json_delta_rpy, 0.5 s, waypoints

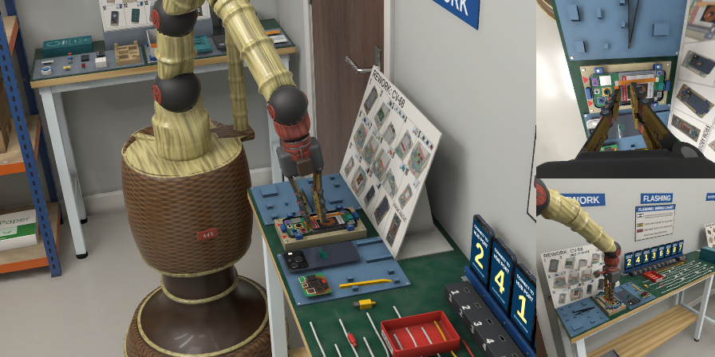R 587 167 857, 2 16 -99, 14 98 16, 19. Base. Camera 2009 -394 1782, -84 27 -48, 34 94 -7

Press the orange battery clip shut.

{"arm": {"position": {"x": -5.4, "y": 0.9, "z": -7.5}, "rotation": {"roll": 0.0, "pitch": 0.1, "yaw": 0.0}}}
